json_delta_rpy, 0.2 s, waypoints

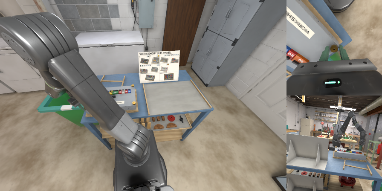R 386 326 96, 0 0 -100, -77 64 0, 33. Camera -91 -13 667, 66 -12 -74, -18 -98 0

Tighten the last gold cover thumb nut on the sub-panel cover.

{"arm": {"position": {"x": 0.4, "y": -0.1, "z": -0.3}, "rotation": {"roll": 0.0, "pitch": 0.0, "yaw": 27.5}}}
